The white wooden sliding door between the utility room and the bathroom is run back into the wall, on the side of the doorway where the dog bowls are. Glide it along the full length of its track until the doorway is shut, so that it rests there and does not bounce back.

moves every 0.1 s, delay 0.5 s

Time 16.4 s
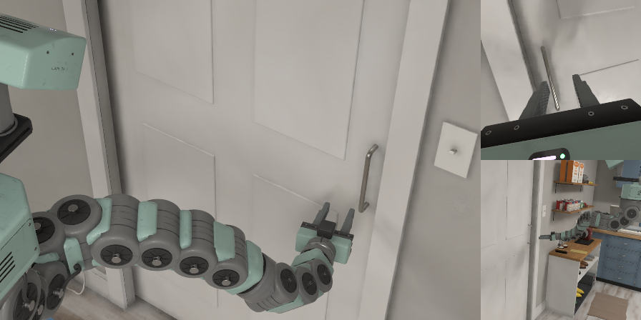C540 R553808569531516594405501531054e495756486

R500500499
hold
hold
hold
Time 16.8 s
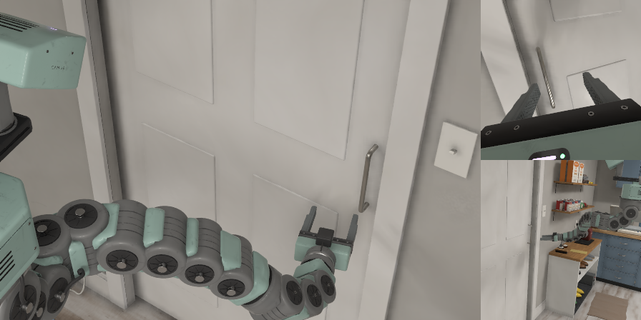C540 R552808568527514595404500527090e496757484

hold
hold
hold
hold
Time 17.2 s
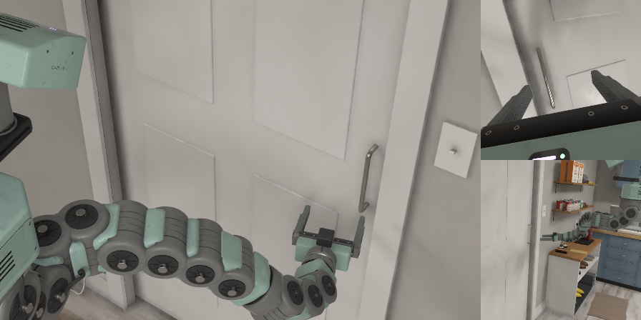C540 R552808567527514595404500527110e496757484

hold
hold
hold
hold
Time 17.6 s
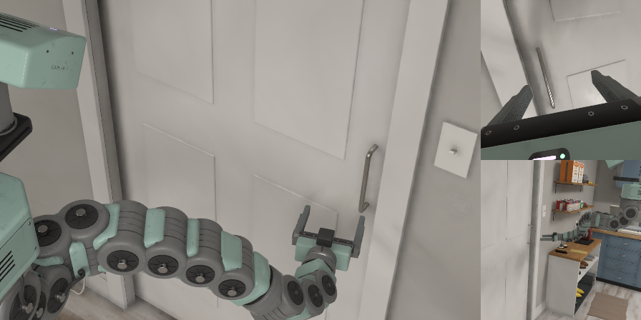C540 R552808567527514595404500527110e496757484

hold
hold
hold
hold
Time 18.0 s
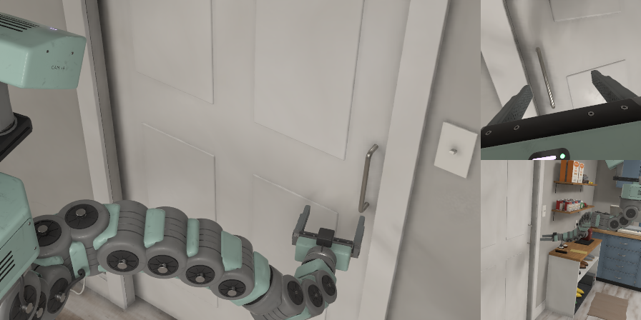C540 R552808567527514595404500527110e496757484

done
